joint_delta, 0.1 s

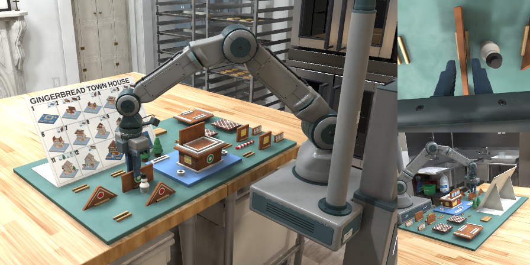R joints -51 42 -3 83 2 56 137, 444 450 974, 0 0 -100, -100 -2 0, 22. Torso joints 554. Base. Camera -483 1089 1547, 66 -66 -37, -71 -71 0

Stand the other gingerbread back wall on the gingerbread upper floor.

R500508500504501487499500 B500500500
